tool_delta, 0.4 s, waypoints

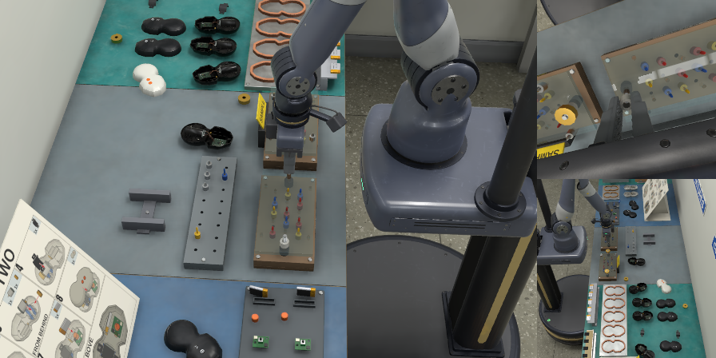R 44 1016 965, -1 100 0, -7 0 -100, 14. Base. Camera 1902, 0 74 67, 100 0 0

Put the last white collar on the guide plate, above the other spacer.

R500501514500500500486 B500500500
